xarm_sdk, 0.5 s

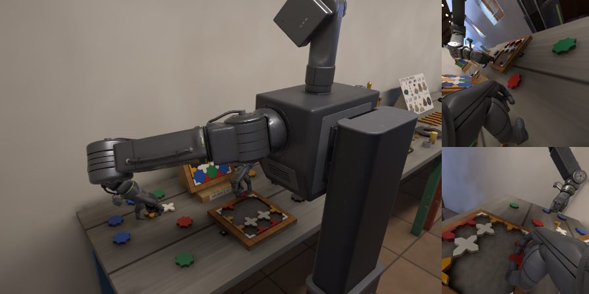R 337 -31 48, -41 0 -91, 2 100 -1, 6, tips 14 25 90, 15 51 92, 6 38 53, -9 35 47, -18 35 43. L 440 310 41, 0 0 -100, 33 94 0, 17, tips 14 -19 91, 14 -60 91, 6 -36 62, -8 -34 55, -18 -33 50. Base. Camera -377 618 695, 73 -55 -41, -60 -80 0
right.set_servo_cartesian([336.8, -31.1, 48.1, -179.5, -24.0, 178.9])
right.set_gripper_position(66)
right.move_thumb(14.3, 25.3, 90.2)
right.move_index(15.0, 50.6, 91.5)
right.move_middle(5.6, 37.7, 52.9)
right.move_ring(-8.5, 34.9, 47.4)
right.move_little(-18.3, 34.9, 43.1)
left.set_servo_cartesian([439.8, 309.9, 40.7, 179.8, 0.0, 160.7])
left.set_gripper_position(178)
left.move_thumb(14.1, -18.6, 90.8)
left.move_index(13.9, -59.9, 91.3)
left.move_middle(5.6, -36.2, 61.9)
left.move_ring(-8.4, -34.2, 55.3)
left.move_little(-18.0, -33.1, 49.8)
base.move(0.0, 0.0, 0.0)

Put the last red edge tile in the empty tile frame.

right.set_servo_cartesian([334.7, -30.2, 44.7, -179.6, -24.3, 179.4])
right.set_gripper_position(0)
right.move_thumb(14.6, 31.3, 87.8)
right.move_index(16.2, 44.6, 88.3)
right.move_middle(5.7, 37.7, 52.9)
right.move_ring(-8.8, 34.2, 48.0)
right.move_little(-18.0, 34.9, 43.2)
left.set_servo_cartesian([439.5, 308.7, 40.9, 179.7, 0.0, 160.7])
left.set_gripper_position(179)
left.move_index(13.8, -59.9, 91.2)
left.move_middle(5.6, -36.2, 62.0)
left.move_ring(-8.4, -34.2, 55.5)
left.move_little(-17.8, -33.1, 49.9)
base.move(-0.2, -0.1, 0.0)
